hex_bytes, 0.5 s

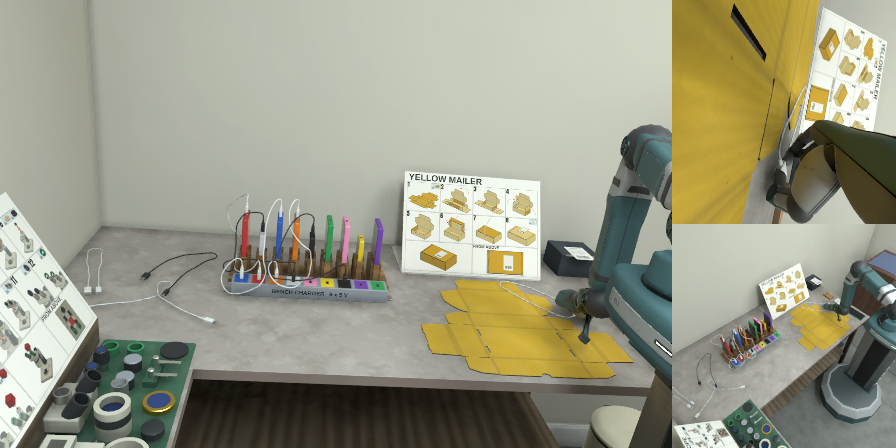R 717 703 1302, 64 61 47, -57 -3 82, 4, tips 19 33 107, 18 59 108, 7 45 63. Base. Camera 707, 4 37 93, 100 -10 0

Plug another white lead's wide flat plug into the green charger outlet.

63884C65F8DFAB3943FFF800800800800800800800800800800800800
